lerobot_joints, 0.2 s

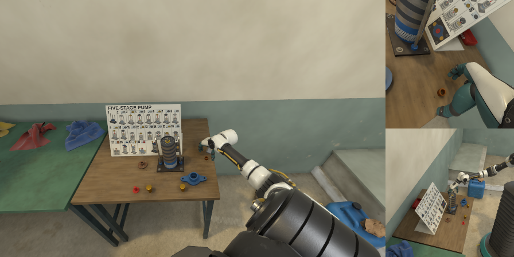R joints 5 42 77 49 -48 -12, 450 -520 44, 0 0 -100, 100 0 0, 78, tips 15 0 125, 24 93 126, 6 93 125, -10 40 66, -22 39 59. Torso joints 444. Base. Head -42 41. Camera 54 -62 756, 57 -50 -65, -67 -75 0
{"j1.pos": 5.1, "j2.pos": 42.3, "j3.pos": 76.7, "j4.pos": 49.2, "j5.pos": -48.4, "j6.pos": -11.9, "grip.pos": 81, "thumb_x.pos": 15.3, "thumb_y.pos": 0.1, "thumb_z.pos": 124.6, "index_x.pos": 23.8, "index_y.pos": 93.2, "index_z.pos": 125.5, "middle_x.pos": 6.4, "middle_y.pos": 93.0, "middle_z.pos": 125.3, "ring_x.pos": -9.9, "ring_y.pos": 40.3, "ring_z.pos": 65.9, "little_x.pos": -21.5, "little_y.pos": 38.7, "little_z.pos": 59.3, "t1.pos": 444.2, "forward.pos": 0.0, "left.pos": 0.0, "turn_left.pos": 0.0, "pan.pos": -41.7, "tilt.pos": 40.6}

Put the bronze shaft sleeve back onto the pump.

{"j1.pos": 7.0, "j2.pos": 39.8, "j3.pos": 71.9, "j4.pos": 49.1, "j5.pos": -46.5, "j6.pos": -15.8, "grip.pos": 60, "thumb_x.pos": 15.3, "thumb_y.pos": 11.2, "thumb_z.pos": 124.6, "index_x.pos": 23.8, "index_y.pos": 81.5, "index_z.pos": 125.5, "middle_x.pos": 6.4, "middle_y.pos": 80.8, "middle_z.pos": 125.3, "ring_x.pos": -10.0, "ring_y.pos": 40.0, "ring_z.pos": 65.4, "little_x.pos": -21.3, "little_y.pos": 38.7, "little_z.pos": 59.4, "t1.pos": 444.2, "forward.pos": 0.0, "left.pos": -0.2, "turn_left.pos": 0.0, "pan.pos": -41.6, "tilt.pos": 40.6}
